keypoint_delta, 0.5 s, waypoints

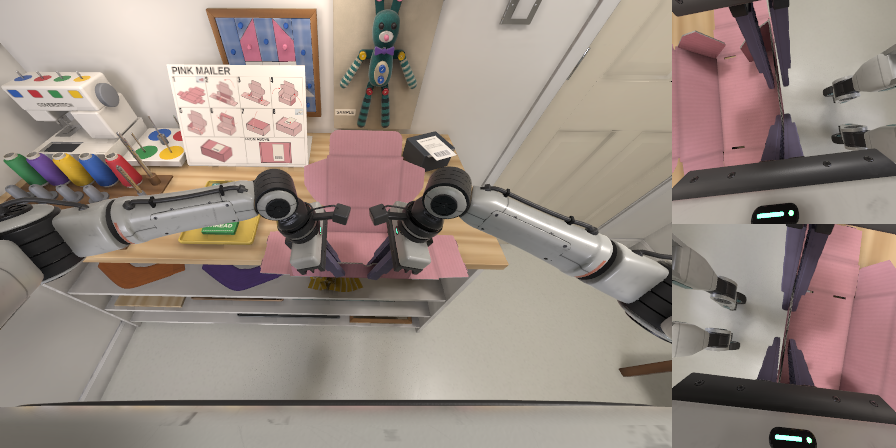R 86 502 259, -31 95 0, 0 0 100, 15. L 6 503 259, 38 93 -1, -2 0 -100, 3. Base. Head 0 52. Camera 550, 0 79 61, 100 0 0

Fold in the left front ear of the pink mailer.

R499500498498500515498500485 L500500500500500504500500495 B500500500
